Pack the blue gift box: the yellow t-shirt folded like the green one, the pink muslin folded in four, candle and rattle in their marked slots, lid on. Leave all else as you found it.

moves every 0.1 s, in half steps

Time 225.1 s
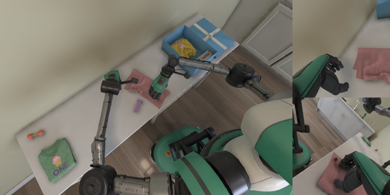C570 R519682324495600492446491416041t515519624i521574625m504574625r488575622l472577609e612638332 L461665334499600503524504403046t515484625i521423626m504422625r487422622l473420609e461622224

R499506494t500491501
R499506494502500500500t500489500i500505500m500505500r500505500l500505500
R499506494t500490500i500504500m500504500
R499506494t500489500i500506500m500505500r500504500l500504500
R497506495500500498500t500491500m500504500r500504500l500503500
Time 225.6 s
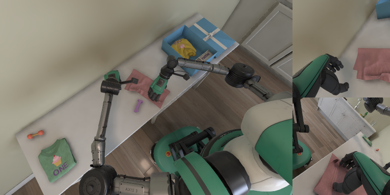C570 R518682322495600494446492416058t515509624i521581625m504581625r488582622l472584609e612638332 L461665334499600504524504403046t515484625i521423626m504422625r487422622l473420609e461622224

R497506495501500498500t500491499i500505500m500505500r500505500l500505500
R497504497m500504500r500504500
R499504496t500492499i500505500m500506500r500505500l501502500
R499504494500500500500t500495500m500504500r500504500l500503499
R498504492t500494500i500506500m500505500r500506500l500505498
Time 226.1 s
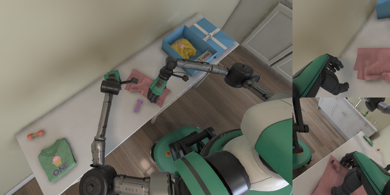C570 R517682321497600495446494416075t514498623i521588625m504589625r487589622l473590609e611637331 L461665334499600503524504403046t515484625i521423626m504422625r487422622l473420609e461622224

R496504493502500500500t501496500i500504500r500504500
R497504495t501495500i500505500m500505500r500505500l500505498
R497504495t501497500
R497504495500500500500t501496500i500505500m500506500r500505500l499506497
R497504495t501498500m500504500
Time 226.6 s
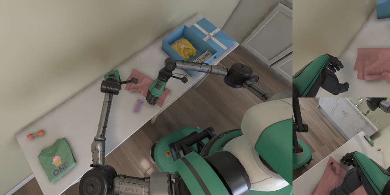C570 R516683319497600497446496416089t515492623i521595625m504595625r487596622l472596607e610637331 L461665334499600504524504403046t515484625i521423626m504422625r487422622l473420609e461622224

R497506495500500498500t501497500i500505500m500505500r500505500l500505498
R497506495500500498500t501499500
R499504494t501498499i500505500m500505500r500505500l500506497
R499504494500500500500
R497504495t501499499i500504499m500505500r500505500l499505498
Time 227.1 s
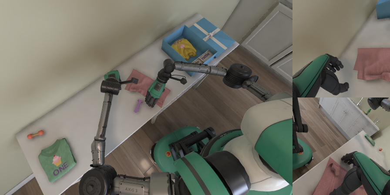C570 R515683318498600498446497416096t515487622i521603625m504602625r487603622l473601604e608637331 L461665334499600503524504403046t515484625i521423626m504422625r487422622l473420609e461622224

R496504493502500500500m500504500
Rt501501500m500504500
R499504496t500504501m500504500
Rt499503502
hold
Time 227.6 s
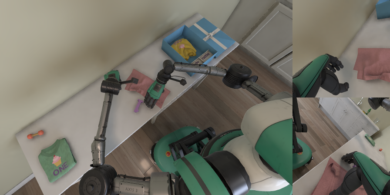C570 R515683317498600498446497416096t516488622i521605624m504607625r487606622l472604602e608637330 L461665334499600503524504403046t515484625i521423626m504422625r487422622l473420609e461622224

Rt499501501
Rt499501500m500499500
hold
hold
Rt499502500m500498501
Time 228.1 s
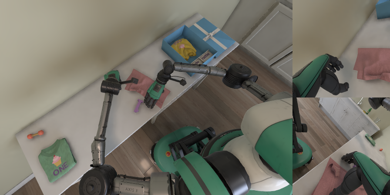C570 R515683316498600499446498416096t515488622i521605624m504608625r487606622l472604602e608637330 L461665334499600504524504403046t515484625i521423626m504422625r487422622l473420609e461622224

hold
Rt499503501m500497501
Rt500503501
Rt500504501
Rt500505501m500497501
Rm500496501
hold
Rt500502500
Rt500502500
Rm500496500
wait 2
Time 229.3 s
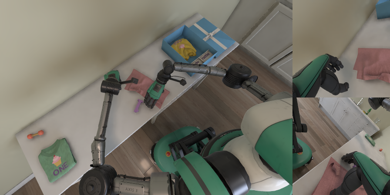C570 R515683316498600498447498416096t515491623i521605624m504606625r487606622l472604602e608637330 L461665334499600504524504403046t515484625i521423626m504422625r487422622l473420609e461622224

hold
Rt501502501
Rt501501501
Rt501502501
Rt501501500m501499501
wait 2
R502506501m500500501
Rm500500501
Rm500501500
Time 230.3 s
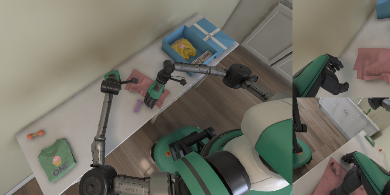C570 R515683317498600498446497416096t515491623i521605624m504605626r487606622l472604602e608637330 L461665334499600504524504403046t515484625i521423626m504422625r487422622l473420609e461622224

hold
Rt501501501
hold
Rt501501500
hold
Rm500501499
